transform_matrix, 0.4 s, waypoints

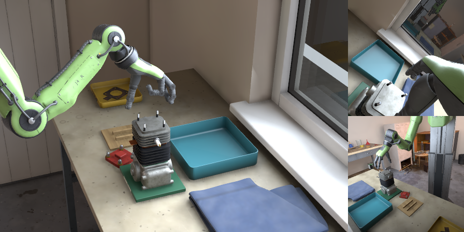R 520 -288 266, -6 -14 -99, 96 -26 -2, 96, tips 15 -12 123, 23 105 125, 6 106 125, -10 40 67. Base. Camera -236 -1418 1039, 51 69 -52, 81 -59 1
matrix: 0.259 0.964 -0.057 0.520 0.954 -0.264 -0.142 -0.288 -0.152 -0.018 -0.988 0.266; gripper: 0.096; thumb: 0.015 -0.012 0.123; index: 0.023 0.105 0.125; middle: 0.006 0.106 0.125; ring: -0.010 0.040 0.067
base: 0.000 0.000 0.000

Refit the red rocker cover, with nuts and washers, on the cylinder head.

matrix: -0.007 1.000 -0.010 0.513 0.994 0.006 -0.110 -0.196 -0.110 -0.010 -0.994 0.255; gripper: 0.087; thumb: 0.015 -0.005 0.124; index: 0.024 0.101 0.125; middle: 0.006 0.098 0.125; ring: -0.010 0.041 0.066
